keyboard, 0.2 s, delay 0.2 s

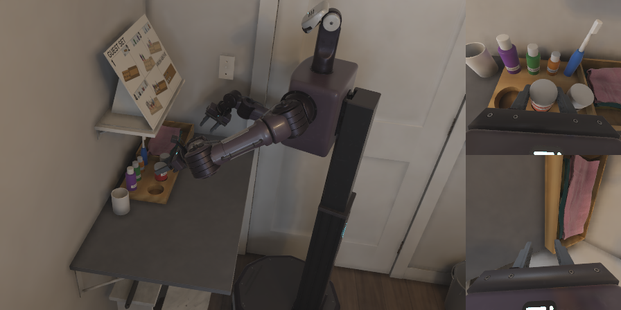R -44 1042 1711, -51 83 21, -85 -53 3, 45. L -220 1076 1418, -78 61 11, 14 0 99, 51. Base. Camera 1160, 4 57 82, 100 -7 0

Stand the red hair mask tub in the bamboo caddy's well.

L> d1 f3 x4
